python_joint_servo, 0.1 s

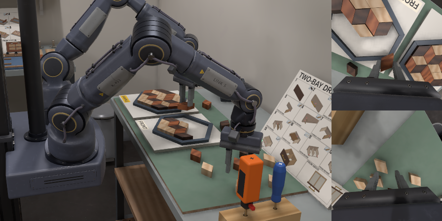R joints 28 36 13 85 -32 58 -52, 501 -383 69, -1 0 -100, -78 62 1, 46. L joints -17 45 -6 84 -18 57 45, 530 113 89, 0 0 -100, -37 93 0, 33. Torso joints 541. Base. Camera -65 -1374 707, 30 87 -38, 95 -32 3
right.servo_j([0.484, 0.624, 0.234, 1.483, -0.561, 1.018, -0.905])
right.gripper.move(0.046)
left.servo_j([-0.302, 0.778, -0.111, 1.467, -0.312, 0.999, 0.786])
left.gripper.move(0.033)
torso.move(0.541)
base.move(0.000, 0.000, 0.000)

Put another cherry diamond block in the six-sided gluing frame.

right.servo_j([0.532, 0.667, 0.245, 1.449, -0.579, 0.992, -1.033])
left.servo_j([-0.348, 0.746, -0.150, 1.544, -0.285, 0.968, 0.941])
left.gripper.move(0.028)
